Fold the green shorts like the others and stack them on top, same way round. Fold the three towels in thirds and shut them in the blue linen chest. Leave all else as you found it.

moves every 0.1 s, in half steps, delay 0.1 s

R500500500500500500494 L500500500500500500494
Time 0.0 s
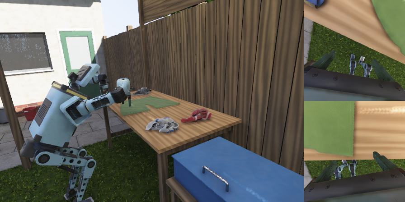C516 R432616637500600500565500424110e433572560 L363612717500600500566500425110e289569737

R501486502501502498500 L497486518501502498500
R502464506505506494495 L492466542505506494493
R500450508506508492500 L486452558506508492500
R500448508506508492494 L485450563504508493494
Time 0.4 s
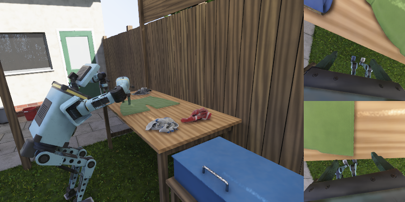C516 R432612638502600502564500423099e432570560 L362609721502600502564500423099e287569738

R501450510504508493500 L488450564504508493500
R503450510504508493494 L488450564506508492494
R503448510506506492500e489470505 L487450562506508492500e478484496
R500448508506508492494 L487450560506508492494
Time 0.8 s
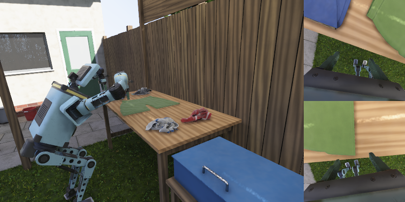C516 R432601640508600505559499419087e431565562 L359598736508600505559499419087e281567738

R500448508506508492500 L487448560508508491500
R503450510506508492495 L487450562506508492495
R503450510506508492500 L489450562506508492500
R502450508504508493494 L489450562506508492494
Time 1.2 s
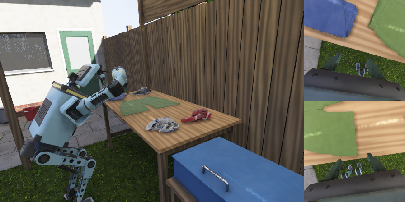C516 R433588642516598509553500415076e428559563 L356585751516598509553499415076e278564737

R500448508506508492500 L487450562506508492500
R500448508506508492500e484470509 L487450562506508492500
R502462506504506493500 L492464544505506494500
R501484504 L498484520503502497500
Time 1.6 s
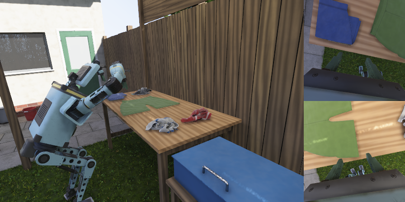C516 R433576644522597512548500412070e425554566 L353574765522597511548499412070e279561736

R502500501500500500500
hold
hold
B503501499
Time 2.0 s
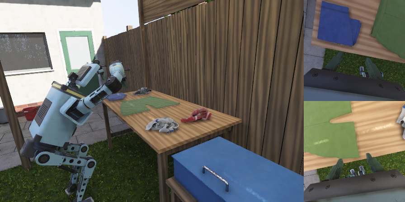C516 R433576644523597512547500412070e424553566 L353573766523597512548500412070e279561736

B510502497
B520504494
R503502503 B531505491
B540507488
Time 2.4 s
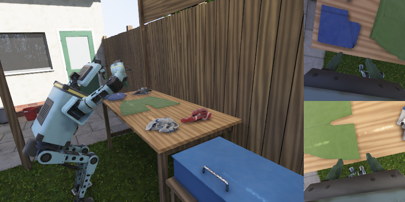C516 R437575647523597512546500411070e427553568 L358573769523597512547500411070e283561739

B548508486
B554510484
B559510482
L501502502 B562511481
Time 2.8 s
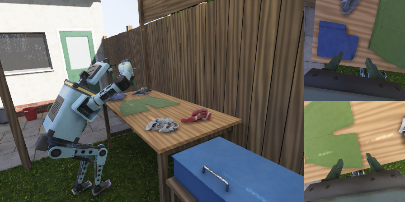C516 R451575656523597511543500410070e439553578 L377573781523597511543500410070e302561756

B564511480
B565511480
B564511480
B562511481
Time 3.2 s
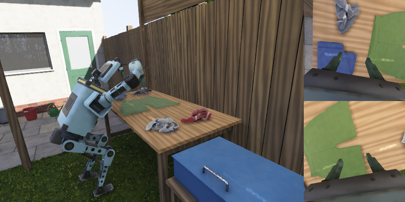C516 R476575670524597510537500407070e456553592 L411573800524597509537500407070e330561777

B557510483
B551509485
B543508487
B535506489
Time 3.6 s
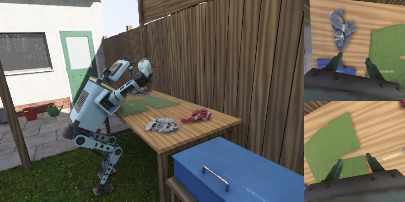C516 R496576680524597508532500405070e472553603 L438573813524597508532500405070e357561794

B527505492
B517503495
B507501498
hold
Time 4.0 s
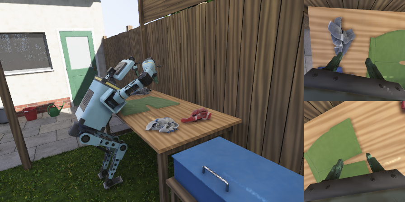C516 R505576684524597507530500405070e481553608 L449574818524597507530500405070e370561803

hold
hold
hold
hold
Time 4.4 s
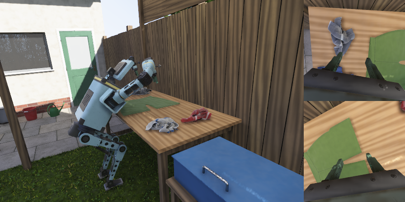C516 R504575683525597508530500405070e481553608 L449573818525597508530500405070e370561803

hold
R522524510501498498497 L516526485501498498497
R547548524501494498494 L534552469501494498494
R558560526501494498500 L543562464501494498500
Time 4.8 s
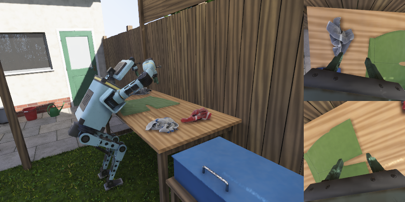C516 R507579685526596508531500405064e481554608 L451577815526596509531500405064e370562803

R558558526501494496497 L543558464501494496497
R554554526501494496500 L540558465501494496500
R554554526503494495497e513524515 L540558465501494496497e517516501
R556556525503494495500e511524516 L540560465501494498500e518514499
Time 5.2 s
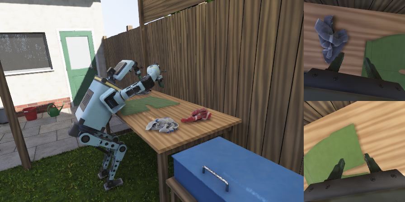C516 R520592691527596510536500407058e486561613 L460590808528595511536500407058e374567804

R556556525503494495497e512526519 L541558463501494498497
R554556526501494496500 L542560465501494496500
R554556526501494496497 L540558465501494496497
R554556526503494497500 L540560465501494496500
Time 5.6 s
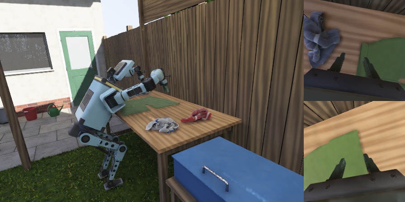C516 R532604696530595513540500408052e488566617 L469603800530595513540500408052e379571804

R556556525503494497497 L542558465501494496497
R556556525503494495500 L540558465501494496500
R554556526501492496497 L540558465503494497497
R554554526501492496500e504528541 L540558465503494497500e535516483
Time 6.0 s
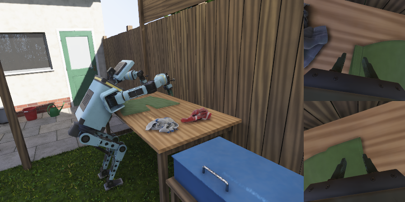C516 R543616701531594516544500410049e491574624 L477615793531594515544500410049e386576802

R551550524503494495500e501524539 L538554466501494496500e535514483
R529530514 L523534479
R510510505
R500498500
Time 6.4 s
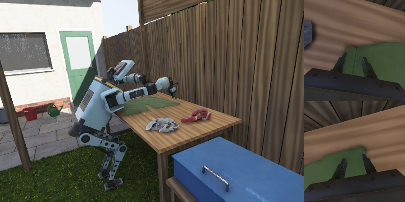C516 R553626706533593518548500412046e491580632 L485626786533593518547500412046e393580799

hold
R502502499 L502502501
R507512502 L507514502500498500500
R511526503 L510526505
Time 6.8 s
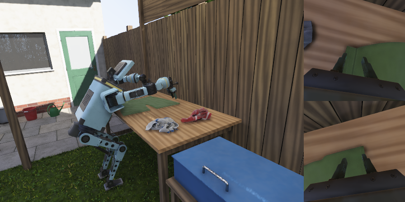C516 R553626706533593518548500412046e491580632 L485626786533593518547500412046e393580799

R514532504 L512532507
R514532504 L514532504
R512532505 L514532504
R514530504 L512530505
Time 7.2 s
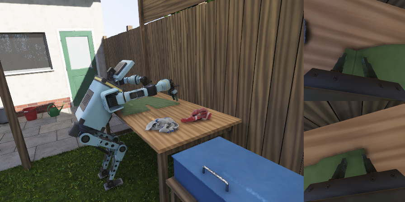C516 R556633707533593518548500412046e491583634 L488633787533593518548500412046e395583798

R509516502 L507518502
hold
R500498500
hold
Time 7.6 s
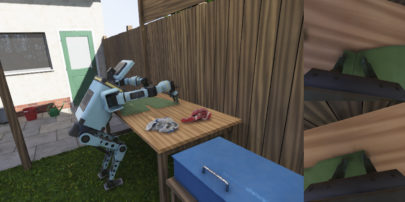C516 R557636707533593518548500412046e491586636 L489636788533593518548500412046e396585797

hold
hold
R500502500 L500502500
R500506500 L500504500
R500508500 L501508502
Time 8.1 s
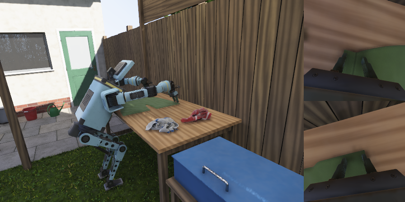C516 R557637707533593518548500412046e491586636 L489637788533593518548500412046e396585797

R500508500 L501508502
R500506500 L500506500
R500506500 L500506500
R500508500 L500506500
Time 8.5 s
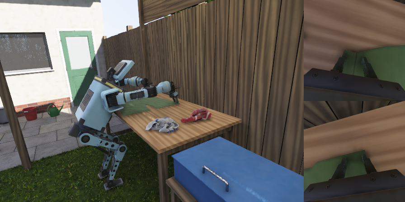C516 R557638707533593518548500412046e491587636 L489638788533593518548500412046e396586798

R500508500 L500508500
R500508500 L500508500
R500506500 L498508501
R500506500 L498506501
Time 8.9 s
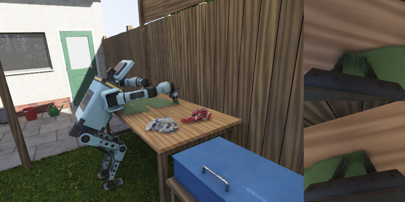C516 R557640707533593518548500412046e492588636 L489640788533593518548500412046e396587798

R500506500 L500506500
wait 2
R500506500 L500506500
hold
R500508500 L500508500
hold
R500510500
L500510500
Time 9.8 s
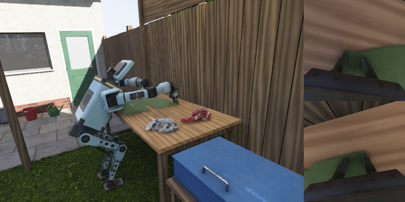C516 R557640707533593518548500412046e492588636 L489640788533592518548500412046e396587798

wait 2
R500512500498500501494 L500510500498498501494
R498512501 L501510498
R497510503501500502494 L503510495499500502494
R497512505 L505510494
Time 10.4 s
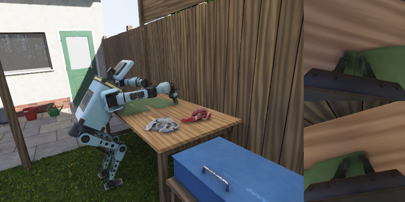C516 R557640708534592518548499412035e492588636 L489640788533592519548500412035e396588798

R499512504499500502494 L505510494498500501494
R498510507 L505508494
R498510507500500500494 L503510495498500501493
R498510507 L504510493
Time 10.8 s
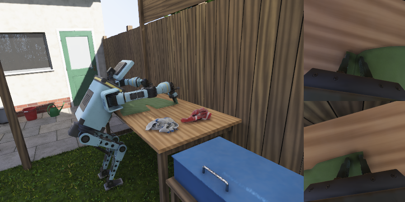C516 R556640708533593518548499412029e491588637 L489640787533593519548500412029e397588797

R499512504501500502494 L504510493500500500494
R497512505 L505510494
R497510505499500502494 L505510494498502501494
R498510507 L505510494
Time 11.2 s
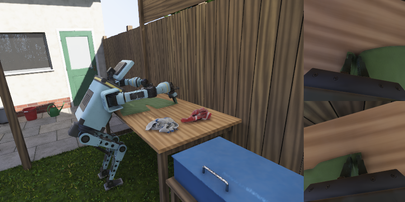C516 R556640709534592518548500412012e491588637 L490640786533592519548500412012e397588797

R498512507500500500496 L505510494499500502496
R497512505500500500500 L505510494
R499510504499500502495 L505510494500500500495
R498512507499500502495 L505510494
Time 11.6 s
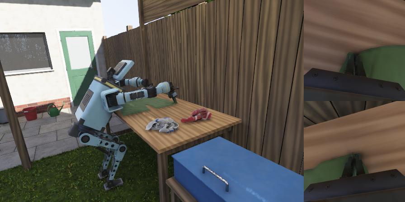C516 R555640710534592518548500412010e491588638 L490640785533593518548500412006e398588796

L505510494
R499510504
hold
R499512502500500500490
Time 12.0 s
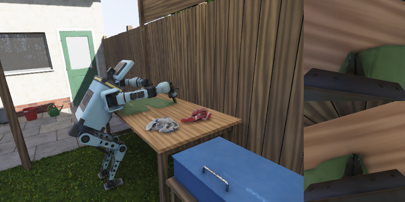C516 R555640711534593518547500412004e491588639 L491640784533592519548500412003e399588796

hold
hold
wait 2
R498494501 L499498498
R493478498 L497486497
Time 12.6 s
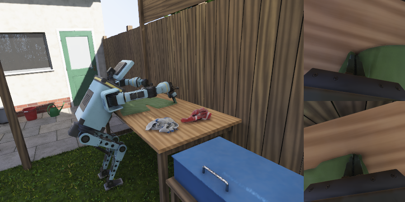C516 R555640711534592518547500412004e491588638 L491640784533592519548500412003e399588796

R493464496501500502500 L497476497499500502500
R490460495 L495470497
R488460495501498502500 L493472498
R486462494 L493474498500502500500
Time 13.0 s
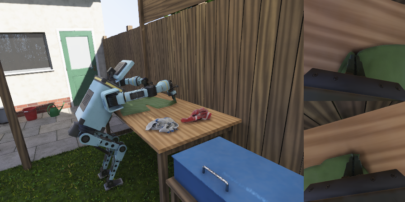C516 R553634710533593518547500412004e491585636 L490636783532593518548500412003e398586796

R485462492 L493474496
R485462492498500501500 L491476497
R485464492e497472489 L491476497
R483464493 L490478495
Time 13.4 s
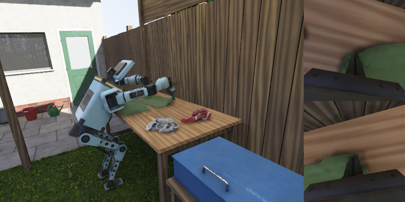C516 R550626709532593518548500412004e491581633 L489631783532593518548500412003e397583797

R481462491 L488478495
R478466490 L486480496
R476464489 L486478496
R474464489 L486478494
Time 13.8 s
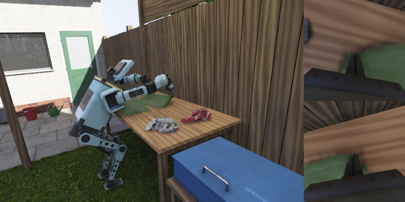C516 R546617707532593518548500412004e491576630 L486625782532593518547500412003e395580797

R473464487 L485478492
R471464488 L483478493
R469464486 L483480493
R467466487 L481482493e490486503
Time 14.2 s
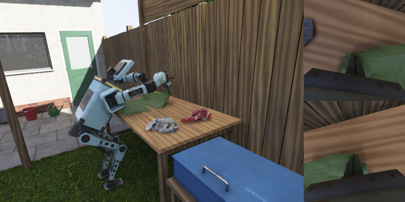C516 R540609704532593518548500412004e490572625 L483620780533593518548500412003e393578798

R466466485e493478477 L481482491e488482502
R468468484e491474478 L483484491
R481478491e494484487 L488488495
R493496498e499498498 L496498499
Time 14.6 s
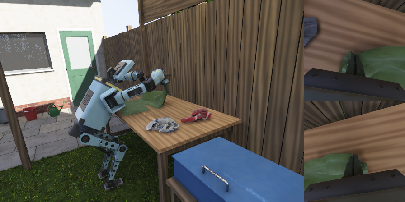C516 R533601701532593518548500412004e489567620 L479616778533593518548500412003e390575799

R500502500
hold
hold
hold
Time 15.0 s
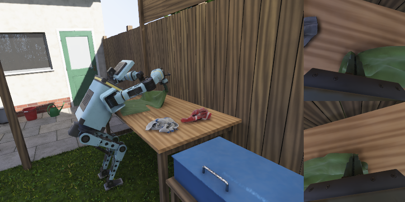C516 R532601701532593518548500412004e488567620 L478616778532593517548500412003e390575799

hold
hold
hold
hold
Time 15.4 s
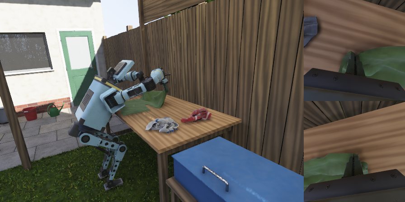C516 R532601701532593518548500412004e488567620 L478616778532593517548500412003e390575799

hold
hold
hold
hold
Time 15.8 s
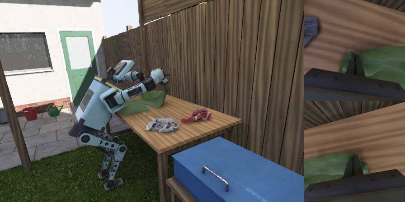C516 R532601701532593518548500412004e488567620 L478616778532593517548500412003e390575799

hold
B498500500
B490500500
B477500499
B464500499
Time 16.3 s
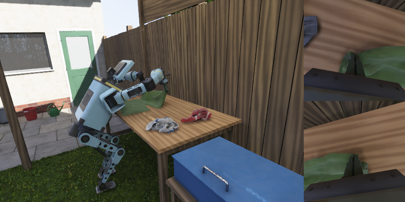C516 R531601700532593518548500412004e487567619 L477616778532593517548500412003e389575798

B453500498
B445500498
B440501498
B439501498
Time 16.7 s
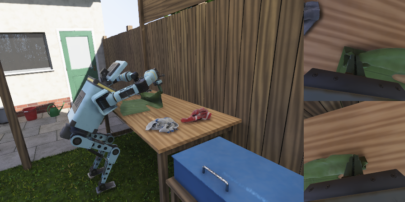C516 R517601691532593517548500412004e470567609 L463616769532593517547500412003e372575789

B440500498
B444500498
B452500498
B462500498
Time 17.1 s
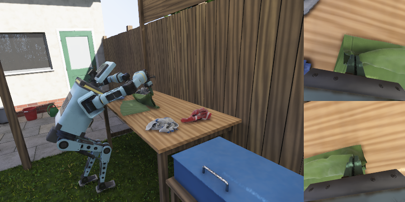C516 R493600677532593517547500412004e446567595 L440616755533593517547500412003e350575776

B473500499
B486500500
hold
hold
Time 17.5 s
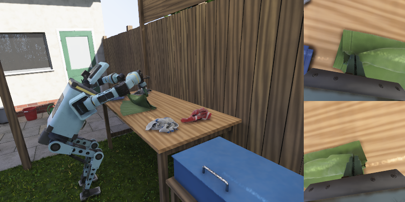C516 R479600668533593517547500412004e435567588 L426615747533593517546500411003e339575769

hold
hold
hold
hold
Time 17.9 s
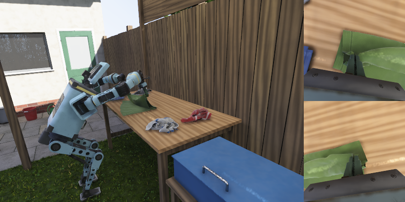C516 R480601669532593517547500412004e435567589 L427616747533593517546500411003e339575770

hold
hold
hold
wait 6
L502500501 B499500500
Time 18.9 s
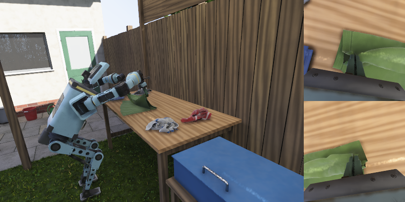C516 R480601669532593517547500412004e435567589 L427616747533593517546500411003e339575770

L507500504 B497500500
L512500505 B494500500
L514498506 B492500500
L515498508 B490500500
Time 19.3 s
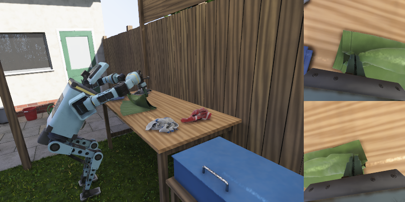C516 R478601668532593517547500412004e434567588 L427616747532593517546500411003e339575768

L520498511 B489500500
L522500512 B488500500
L524500511 B487500500
L525500513 B485500500
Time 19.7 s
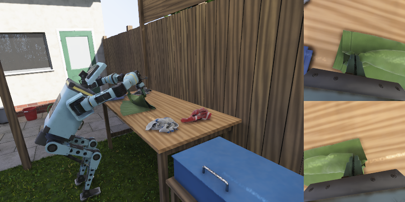C516 R474601666532593517547500412004e430567586 L428616747532593517546500411003e338576764

L525498515 B485500499
L527498513 B484500499
L529500514 B484500500
L527500515 B485500500
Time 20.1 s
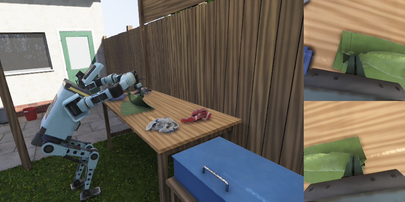C516 R468601662532593517547500412004e424567582 L428616747532593517546500411003e336577758

L525500515 B485500500
L527502513 B486500500
L524500511 B487500500
L522498510e516494483 B488500500
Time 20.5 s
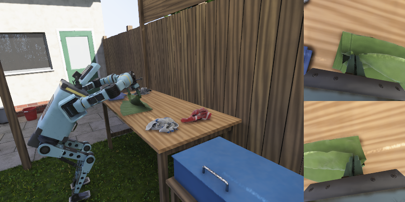C516 R462601659532593517547500412004e418567579 L428616747532593517546500411003e335577751

L518500511 B489500500
L516498510 B490500500
L513500509 B492500500
L512500505 B495500500
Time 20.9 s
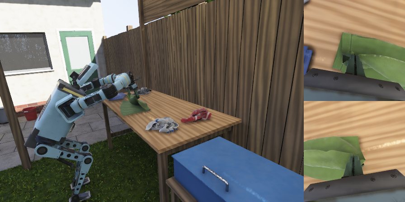C516 R458601657532593517547500412004e414567577 L427616747532593517546500411003e334577746

B497500500
L503502503
L501500502
hold
